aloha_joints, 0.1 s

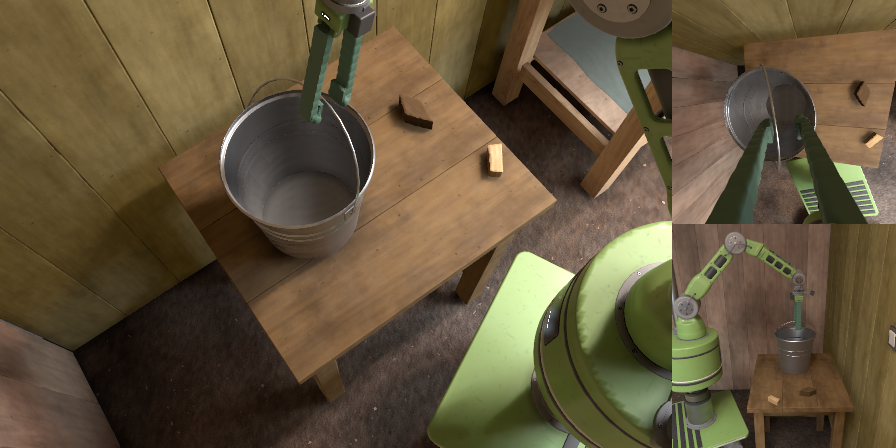R joints 14 36 88 16 54 -6, 703 -79 1099, 10 21 -97, -28 -93 -23, 45. Torso joints 96. Camera 336 409 1997, 24 -31 -92, -86 -51 -5
[0.238, 0.634, 1.536, 0.286, 0.941, -0.111, 0.32, 0.096]

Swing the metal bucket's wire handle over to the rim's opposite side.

[0.345, 0.699, 1.530, 0.432, 0.967, -0.313, 0.32, 0.096]
